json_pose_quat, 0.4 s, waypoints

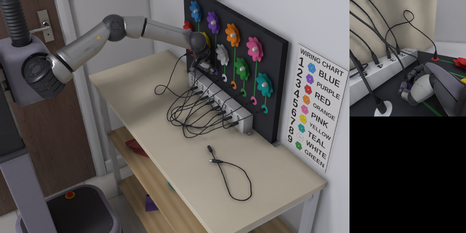R 685 -202 123, 57 -31 -76, 0 93 -38, 2, tips 18 29 90, 15 49 93, 5 38 53, -8 36 47. Base. Camera -100 -1376 1013, 36 70 -62, 87 -50 -6
{"arm": {"position": [0.685, -0.202, 0.123], "rotation": [0.291, -0.058, 0.937, -0.184], "gripper": 0.002, "thumb": [0.018, 0.029, 0.090], "index": [0.015, 0.049, 0.093], "middle": [0.005, 0.038, 0.053], "ring": [-0.008, 0.036, 0.047]}, "base": [0.000, 0.000, 0.000]}

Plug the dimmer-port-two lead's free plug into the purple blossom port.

{"arm": {"position": [0.692, -0.205, 0.124], "rotation": [0.291, -0.057, 0.937, -0.184], "gripper": 0.000, "thumb": [0.019, 0.047, 0.079], "index": [0.019, 0.029, 0.079], "middle": [0.005, 0.038, 0.052]}}
